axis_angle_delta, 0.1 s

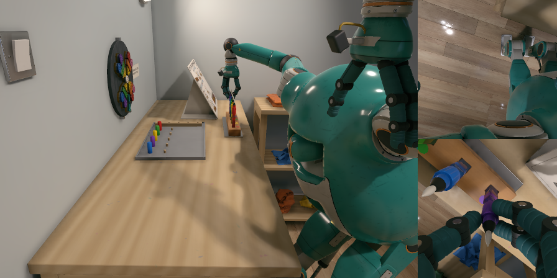R 112 -730 131, -3 2 -100, 51 -86 -3, 9, tips 0 -14 146, 12 12 147, -12 12 146. L 242 285 310, 0 0 -100, 0 -100 0, 126, tips 0 75 145, 12 -74 147, -12 -74 147. Base. Camera 580 645 441, -23 -91 -35, -97 25 0

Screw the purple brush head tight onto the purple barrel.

right position: 0.0 0.0 0.0; rotation: 0.00 0.01 -1.00 1.5; gripper: 0.0; thumb: 0.0 1.2 -0.5; index: 0.0 -0.6 -0.3; middle: 0.0 -0.9 -0.3
base: 0.0 0.0 0.0
